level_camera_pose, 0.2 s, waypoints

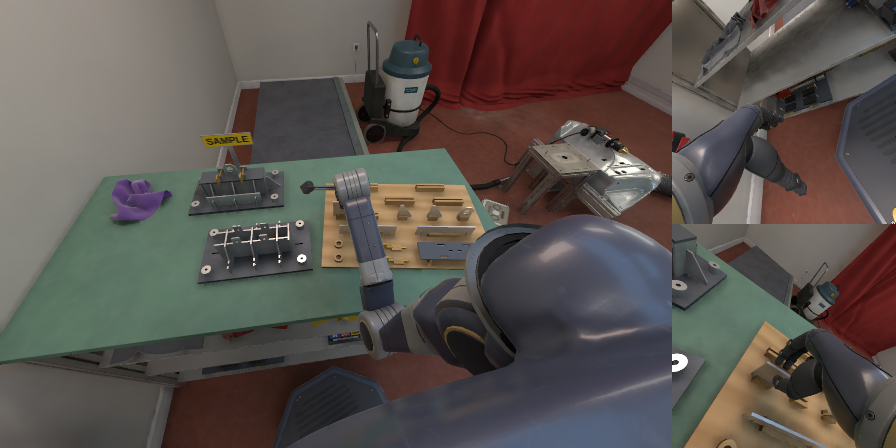R 20 554 514, 0 99 11, 1 -11 99, 15, tips 15 32 124, 24 62 125, 6 62 125, -10 41 66, -21 39 60. L -267 982 -149, 0 100 0, 47 0 -88, 96, tips 15 12 123, 21 -106 124, 4 -106 125, -13 -107 122, -28 -104 102. Base. Head -28 52. Camera 1504, 0 79 61, 100 0 0
R505638378500599511501489599015t500500500i500500500m500500500r500500500l500500500 L433745213500600500547500412096t500500500i500500500m500500500r500500500l500500500 B500500500 E500500

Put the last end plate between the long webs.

R505639378500599511501489599015m500499500r500500499 E501500
